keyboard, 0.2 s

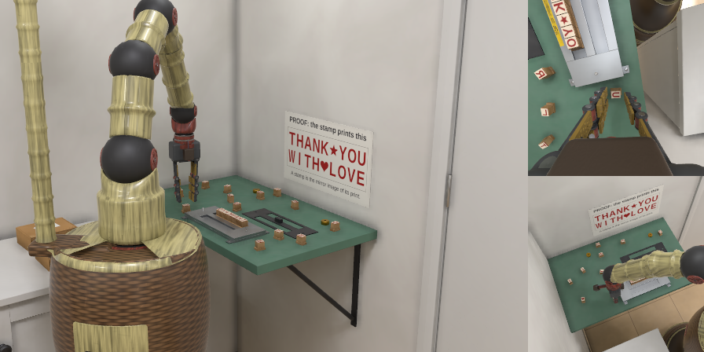R -249 663 2071, 0 100 0, -90 0 -44, 34. Camera 723, 0 28 96, 100 -1 0

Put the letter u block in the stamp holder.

> f3
